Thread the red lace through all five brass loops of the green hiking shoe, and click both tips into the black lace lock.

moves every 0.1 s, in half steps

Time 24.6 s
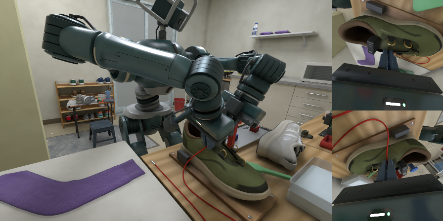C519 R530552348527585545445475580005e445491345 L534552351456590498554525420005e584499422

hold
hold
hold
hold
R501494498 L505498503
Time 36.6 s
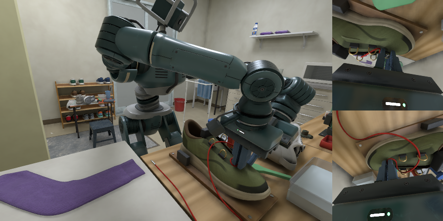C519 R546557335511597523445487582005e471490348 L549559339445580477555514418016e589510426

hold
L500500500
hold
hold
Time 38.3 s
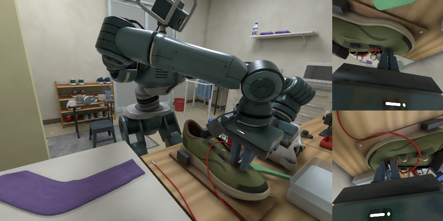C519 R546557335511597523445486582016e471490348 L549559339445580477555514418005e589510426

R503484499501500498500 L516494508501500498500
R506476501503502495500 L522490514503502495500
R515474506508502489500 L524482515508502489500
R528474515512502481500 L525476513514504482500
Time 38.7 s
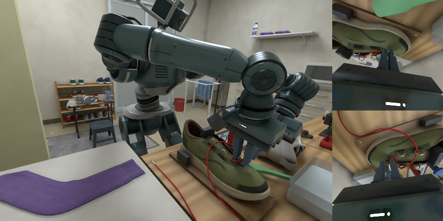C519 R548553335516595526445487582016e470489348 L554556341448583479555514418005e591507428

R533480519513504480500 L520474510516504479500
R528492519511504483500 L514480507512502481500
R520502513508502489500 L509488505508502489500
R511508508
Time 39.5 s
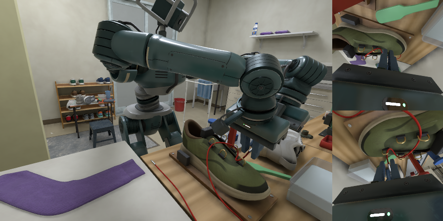C519 R554551340528590533445487582016e469492347 L557552343459591488555514418005e587501424

R500500500
hold
hold
hold
hold
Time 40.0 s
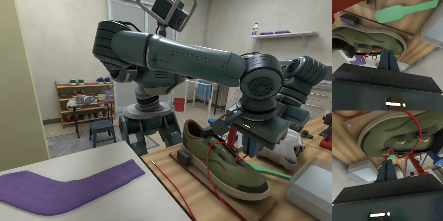C519 R554551340528590534445486582005e469492347 L557552343459591488556514418005e587501424

L499500502500500500511
hold
hold
hold
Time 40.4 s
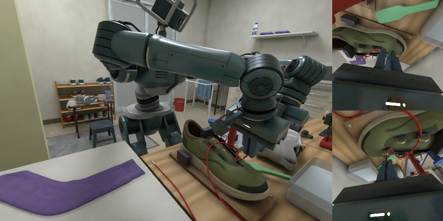C519 R554551340528590533445487582005e469492347 L557552343459591488556514418016e587501425

R501496498 L502496501
R499490497 L506486501
R488484496503500499500 L502476501502500501500
R468484492504500500500 L488472501504502500500
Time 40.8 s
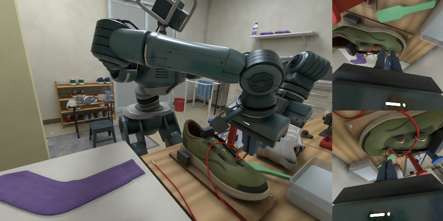C519 R552549339528590534445486582005e468492347 L558548343459591489555515418016e587499425

R444492487508500502500 L467476499508502502500
R422502486512500504500 L445482496512500504500
R413510489514500503500 L437490494512500502500
R421516492512500502500e439506491 L441498496511502501500
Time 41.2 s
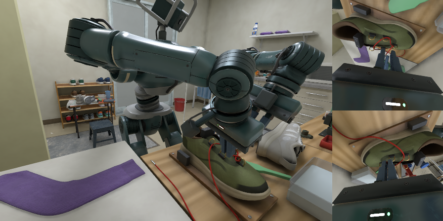C519 R536550336527587542445478581005e456492345 L547545342458591496555522419016e580497420

R443524497508500502500 L455508499508502502500
R472532506504500502500 L474520502
R491532509 L488524501
R498526508 L496518500
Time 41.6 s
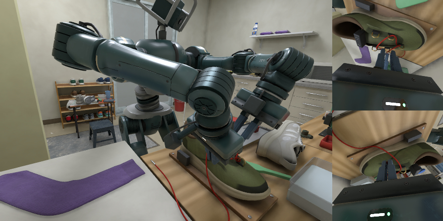C519 R531556337526586544446476580005e449494344 L542549343457590499554525420016e576499418

R500514504 L496510500
R499508502 L497506501
hold
hold
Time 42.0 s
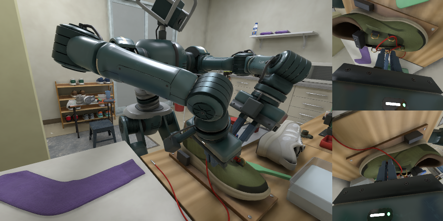C519 R531558338527586544446476580005e449495344 L541550343457590499554524419016e576500418

hold
hold
hold
hold
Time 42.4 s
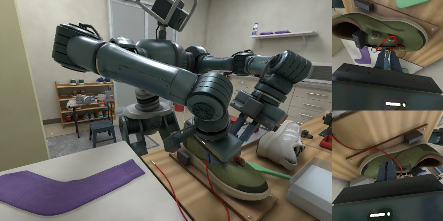C519 R531558338527586544446476580005e449495344 L541550343457590499554524419016e576500418

hold
hold
hold
hold
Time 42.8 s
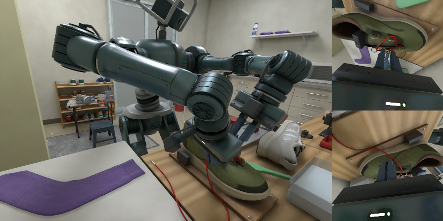C519 R531558338527586544446476580005e449495344 L541550343457590499554524419016e576500418

hold
hold
R505498503 L497504501
R511494506 L496510500
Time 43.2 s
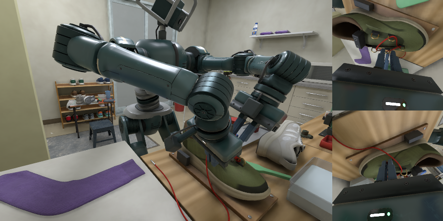C519 R531557338526586544446476580005e450495344 L541550343457590499554524419016e577500418

R516490508 L494520499
R520490508 L491524500
R519492507 L491520500
R512494506 L494514499
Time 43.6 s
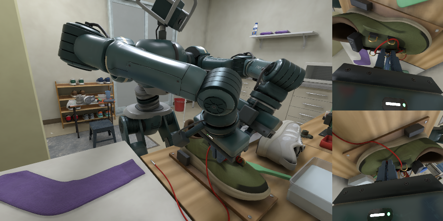C519 R535556340526586544446476580005e452494344 L539555343457590499554524419016e576502418

R507496504
hold
hold
L500500500500500500484
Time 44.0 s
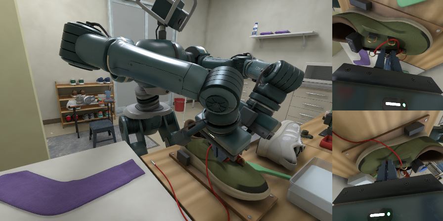C519 R536555340526586544446476580005e453494344 L539555343457590499554524419016e576502417

hold
hold
hold
hold
hold
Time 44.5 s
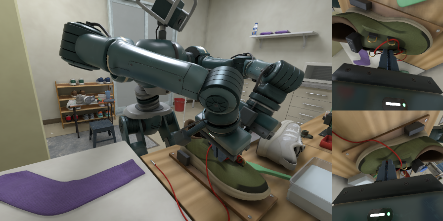C519 R536555340526586544446476580005e453494344 L539555343457590499554524419005e576502417

R500500500500500500511
hold
hold
hold
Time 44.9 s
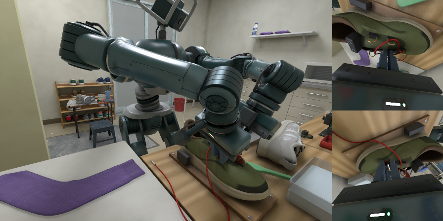C519 R536555340526586544446476580016e453494344 L539555343457590499554524419005e576502417

R502496501 L504498502
R501492498 L509496505
R504484497 L516490508
R509476500499500502500 L521486511499500502500
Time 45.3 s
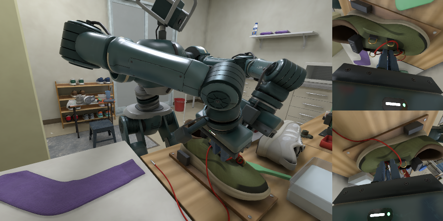C519 R536553340526586544446476580016e453494344 L541554344457590499554524419005e578502418

R518472505 L525482513498498504500
R532468512498498504500 L526480511497498505500
R533478515497498505500 L522480509497498505500
R528488515497498505500 L517486507497500505500
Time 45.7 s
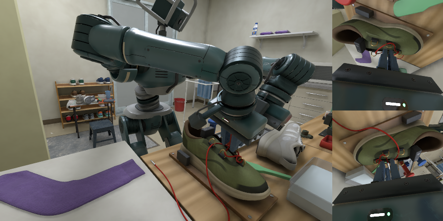C519 R542548342523588542445475580016e459490345 L546550346454589496554525420005e584500422

R519500512 L512492504
R509508509 L504496502
R503510504
hold
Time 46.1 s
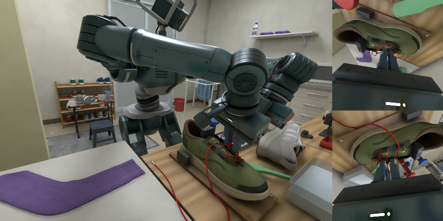C519 R544549344522588542446475580016e462490346 L547549346453588496554525419005e585500423

hold
R500500500498500499484
hold
hold
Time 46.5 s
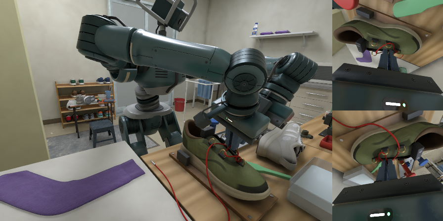C519 R544549344522588542445476580006e462490346 L547549346453588496554525419005e585500423

R500500500
hold
hold
L500500500500500500511
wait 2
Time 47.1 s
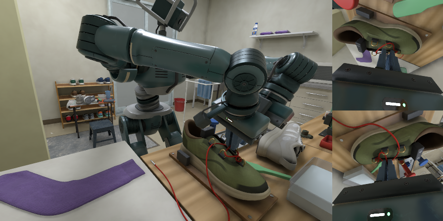C519 R544549344522588542446476580005e462490346 L547549346453588496554525419015e585500423

hold
R500498500 L504498502
R500494500 L507492504
R496490503497498505500 L511486510495498504500
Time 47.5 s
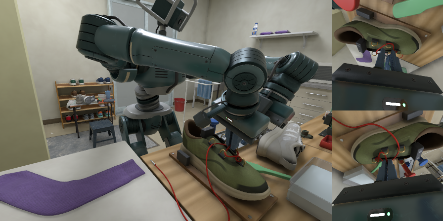C519 R544548344522588542446476580005e461490346 L548549347453588496554525419016e586500423

R489488508494498511500 L508482520492496511500
R483486516489496517500 L505482530489494517500
R475484521484492521500 L499482533484492521500
R472488524484492523500 L493486535484492523500
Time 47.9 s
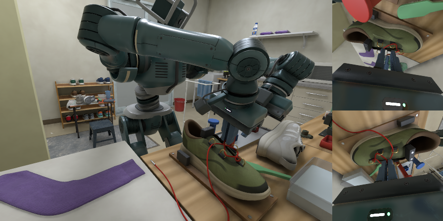C519 R540546346511593535446476580005e463485347 L549545352444582487554524420016e597502433

R475494523486494522500 L492492532486494522500
R481506519492496516500 L492500523490496515500
R489522517495496509500 L493514514495498509500
R494528511498498504500 L493518505498500504500
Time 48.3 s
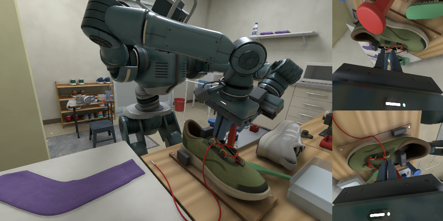C519 R536547351498596528446476580005e464481348 L547545357435573478554524420016e604506441

R498522508 L495516502
R500512504 L497508501
R499506502 L499504502
L500502500
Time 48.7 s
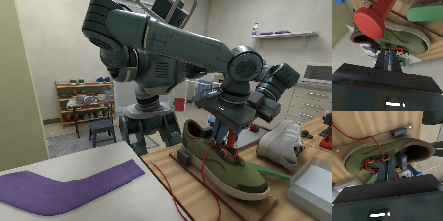C519 R536550352498596528446476580005e464482348 L546547358435573479554524419016e604508442

hold
hold
hold
hold
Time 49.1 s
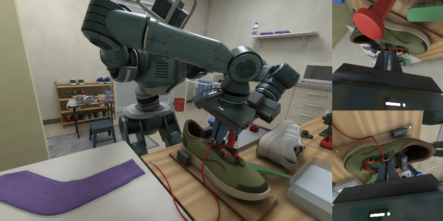C519 R536551352498596528446476580005e464483348 L546547358435573479554524419016e604508442

hold
hold
hold
hold
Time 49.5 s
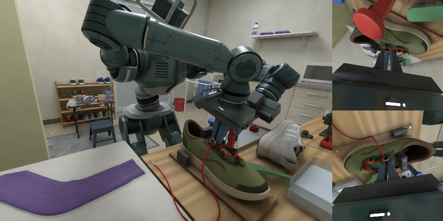C519 R536550352498596528446476580005e464483348 L546547358435573479554524419016e604508442

hold
hold
hold
R505500503 L497506501
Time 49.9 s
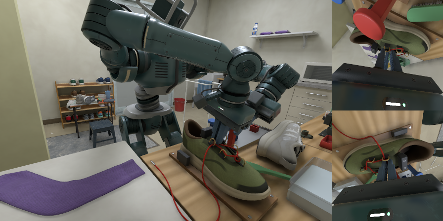C519 R536550352498596528446476580005e464483348 L546547358435573479554524419016e604508442

R510500507 L495512502
R515502510 L490520502499500502500
R517502511 L488522501
R517500511 L490520502
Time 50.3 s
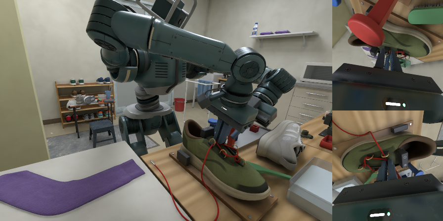C519 R538551353498596528446476580005e467483349 L545550358434572478554525419016e604510442

R511500508 L493514501502498501500
R506500505
L498502499
hold
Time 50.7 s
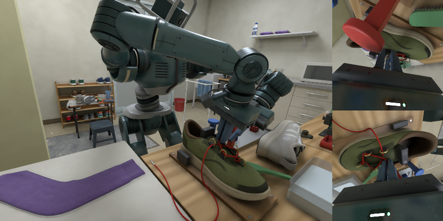C519 R540551354498596528446476580005e469483349 L543553358434572478554525420016e604511441

L500500500500500500484
hold
hold
hold
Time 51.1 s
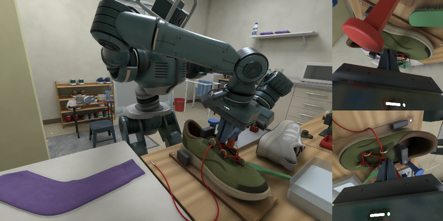C519 R540551354498596528446476580005e469483349 L543553358434572478554525420005e604511441

hold
hold
hold
R500500500500500500511
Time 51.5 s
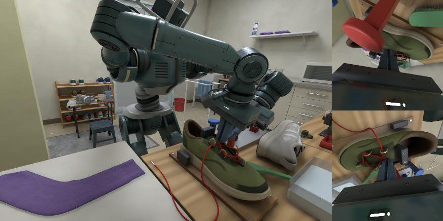C519 R540551354498596528445476580005e469483349 L543553358434572478554526420005e604511441

hold
hold
hold
R500496500 L504500502
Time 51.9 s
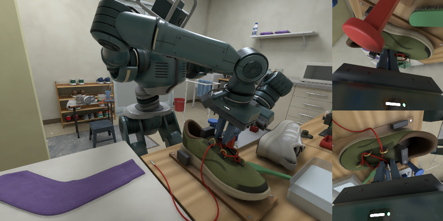C519 R540551354498596528445476580016e468483349 L543553358434572478554525420005e604511441

R499492497 L509498505
R502486496 L513496509
R504480497502502496500 L519494512502502496500
R511478501506504492500 L522490514507504490500
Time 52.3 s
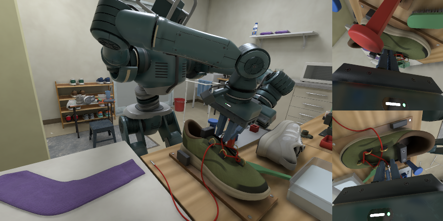C519 R540549354498596528445476580016e468482349 L545552359434572478555525420005e605510443

R520480506511506483500 L521484511511506483500
R528484512515506476500 L517478507516508479500
R530484516517508475500 L517478507517508475500
R526490516516506479500e483512493 L515480506516506479500
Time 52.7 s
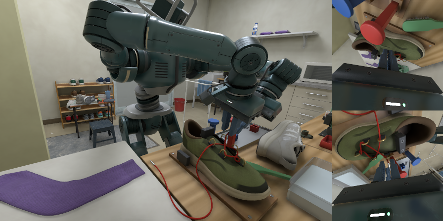C519 R546544356514592537446476580016e464484348 L550548361446583490554525420005e602502439

R521500516510504485500 L512484504510504485500
R514506512506502492500 L505490503506504492500
R507510508503502495500 L504496502502502496500
R503508504
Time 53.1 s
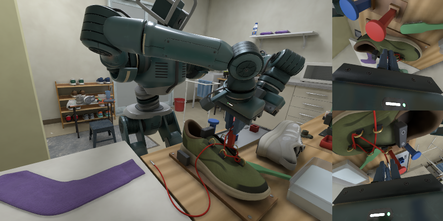C519 R549545359522588542445476580016e463486347 L552546362452588495554525420005e600498437

R501504503500500500500
L500498500500500500500
R500500500500500500484
hold
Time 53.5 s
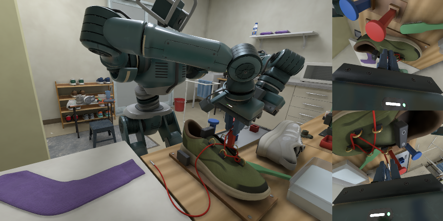C519 R549545359523588542445476580016e463486347 L552546362452588495554525420005e600498437

hold
L500500500
hold
hold
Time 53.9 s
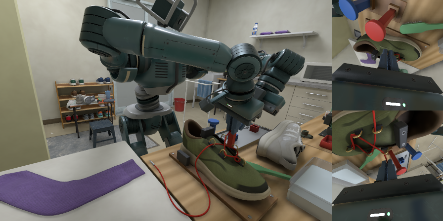C519 R549545359523588542445476580005e463486347 L552546361452588495554525420005e600498437

hold
hold
hold
hold
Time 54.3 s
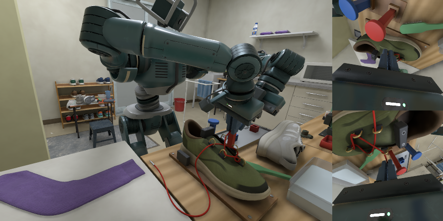C519 R549545359523588542445476580005e463486347 L552546361452588495554525420005e600498437

hold
hold
hold
hold
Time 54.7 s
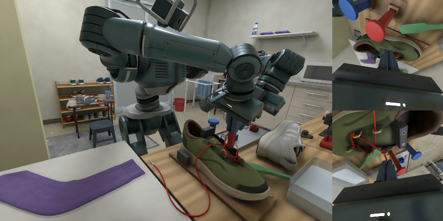C519 R549545359523588542445476580005e463486347 L552546361452588495554525420005e600498437

L500500500500500500511
hold
hold
hold
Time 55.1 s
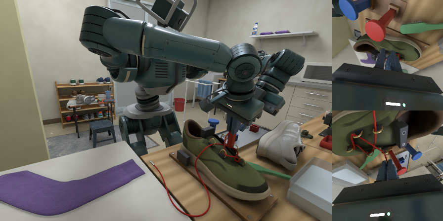C519 R549545359523588542446476580005e463486347 L552546362452588495554525420016e600498437

L502498501
L507496504
R500498500500498500500 L511492506499502502500
R498492499498494499500 L516486504496508503500
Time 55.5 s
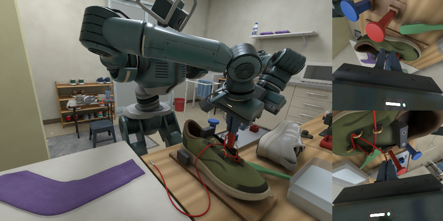C519 R549545359522588542445476580005e463486347 L553545362452588495554525420016e601498437

R496486498497492496500 L517480498493514505500
R495478497497486494500 L514474491490520511500
R492472498496482491500 L510472485489524512500
R490468497496482491500 L508470484486526513500
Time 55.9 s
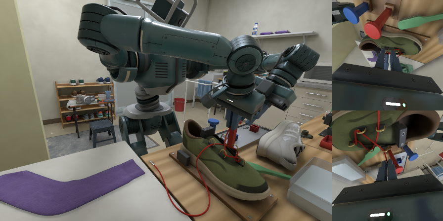C519 R548542358522588542438480576005e462485347 L556541361447584496543523413016e600499436

R490466497496482491500 L507470483486528513500
R491468495496482491500 L508472484485528512500
R491470495496482491500 L507474486487526511500
R493476496497486494500 L506480489491520509500
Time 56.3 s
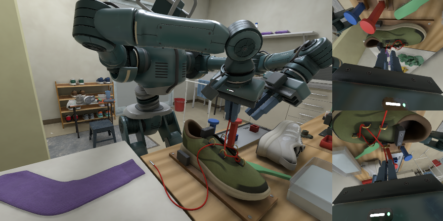C519 R546535358522588541426488566005e459483347 L558534357437578500520516403016e596499432

R496484500496480491500 L504484493492514507500
R498494499488448476500 L501492498493512505500
R500498500480418460500 L500498500493510505500
R500502500476406456500 L498500499495510506500
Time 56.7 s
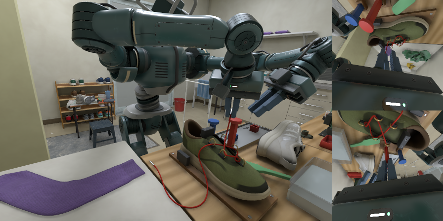C519 R545533358522588542407507536005e458486346 L558532356434575502509512401016e593499429

R500502500474402455500 L500500500495512506500
R500500500475402453500 L499500502495512506500
R500500500477402454500 L499500502493512505500
R500500500475402453500 L497498501494512503500
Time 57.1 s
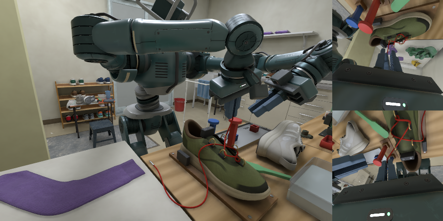C519 R545533358522588542411536472005e459491345 L558532356431572505502508400016e592500428

R500498500475402453500 L497498501495512504500
R500498500475402453500e501516498 L499498502495512506500
R500498500475402453500 L499500502495512506500
R500500500477402454500 L499500502495512506500
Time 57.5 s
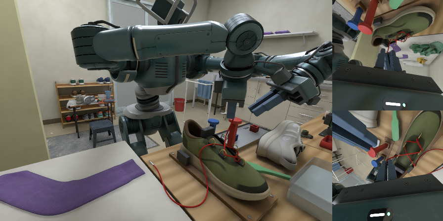C519 R545533358522588541478546414005e459495345 L558531356429570509491503400016e589501426

R500500500479414458500 L499500502495510504500
R499498502487450468500 L500500500496506503500
R496494503498482478500 L500500500
R493488501503496477500
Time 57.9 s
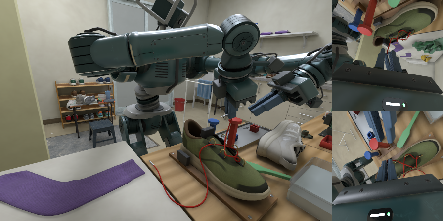C519 R545533358526587542524537410005e457499344 L558531357427568511486501401016e588501425

R493486501504500471500
R491484504507500465500
R489484503508498463500
R490482502506498463500
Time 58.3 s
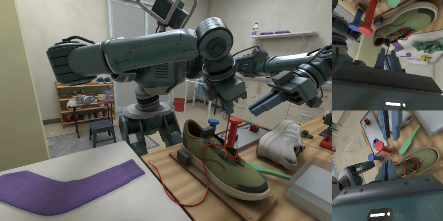C519 R543530358546576546534533412005e445504344 L558531357427568511486501401016e588501425

R489484503506498463500
R489484503506498463500 L498500499
R489488503506498463500e450526510 L494500499
R488494505506498463500 L485498499
